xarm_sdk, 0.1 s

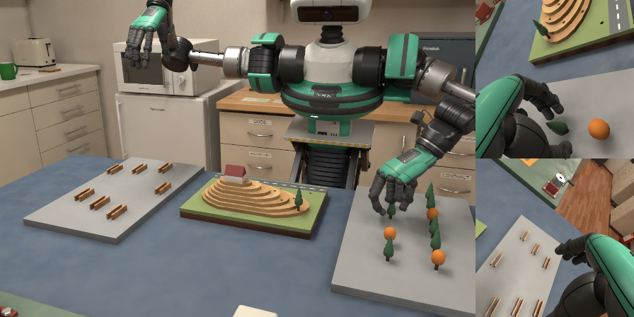R 431 -392 323, 0 -1 -100, 100 0 0, 96, tips 15 -12 123, 21 106 124, 4 106 125, -13 107 122, -28 104 102. L 516 217 46, 0 0 -100, -50 86 0, 35, tips 15 -21 124, 24 -71 125, 6 -71 125, -10 -40 66, -22 -39 59. Base. Camera 1365 198 453, -87 -34 -35, -36 93 -2
right.set_servo_cartesian([431.0, -391.9, 323.4, 179.8, 0.3, 90.1])
right.set_gripper_position(850)
right.move_thumb(15.0, -12.0, 123.1)
right.move_index(21.1, 105.7, 124.2)
right.move_middle(4.0, 106.3, 125.3)
right.move_ring(-12.5, 106.7, 121.6)
right.move_little(-28.1, 104.4, 102.2)
left.set_servo_cartesian([516.1, 217.0, 45.9, 180.0, 0.0, -149.8])
left.set_gripper_position(312)
left.move_thumb(15.2, -21.0, 124.0)
left.move_index(24.2, -71.1, 125.2)
left.move_middle(6.2, -71.5, 125.3)
left.move_ring(-10.0, -40.1, 65.8)
left.move_little(-21.6, -39.3, 59.3)
base.move(0.0, 0.0, 0.0)

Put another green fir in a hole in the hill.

right.set_servo_cartesian([431.0, -391.8, 323.4, 179.8, 0.3, 90.0])
left.set_servo_cartesian([516.1, 218.1, 42.0, 179.5, 0.1, -149.3])
left.set_gripper_position(141)
left.move_thumb(15.2, -31.7, 123.9)
left.move_index(23.7, -60.0, 125.2)
left.move_middle(6.2, -59.8, 125.3)
left.move_ring(-10.0, -40.2, 65.7)
left.move_little(-21.0, -39.4, 58.4)
